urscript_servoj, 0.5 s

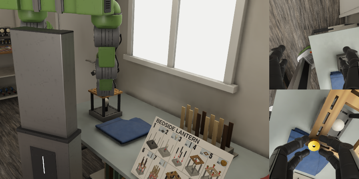R joints -28 8 19 90 108 162 136, 455 0 207, 0 0 -100, 100 -2 0, 21, tips 19 -18 147, 18 19 147, -18 18 147, -18 -19 146. L joints 30 -4 83 38 107 163 -144, 469 422 340, 0 -1 -100, 75 -66 0, 126, tips 18 74 147, 18 -74 147, -18 -74 147, -18 74 147. Torso joints 842. Base. Camera -1012 -714 826, 89 30 -34, 34 -94 4
servoj([-0.4857, 0.1441, 0.3364, 1.5737, 1.8790, 2.8243, 2.3808]) # right
rq_move(213) # right
set_thumb([0.019, -0.018, 0.147]) # right
set_index([0.018, 0.019, 0.147]) # right
set_middle([-0.018, 0.018, 0.147]) # right
set_ring([-0.018, -0.019, 0.146]) # right
servoj([0.5263, -0.0664, 1.4496, 0.6685, 1.8724, 2.8389, -2.5178]) # left
rq_move(0) # left
set_thumb([0.018, 0.074, 0.147]) # left
set_index([0.018, -0.074, 0.147]) # left
set_middle([-0.018, -0.074, 0.147]) # left
set_ring([-0.018, 0.074, 0.147]) # left
set_torso([0.842])
set_base([0.000, 0.000, 0.0000])

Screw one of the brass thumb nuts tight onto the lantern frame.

servoj([-0.4873, 0.0388, 0.5503, 1.4275, 1.9840, 2.7076, 1.3937]) # right
rq_move(212) # right
set_thumb([0.019, -0.019, 0.147]) # right
set_ring([-0.018, -0.018, 0.146]) # right
set_base([0.000, 0.000, -0.0001])
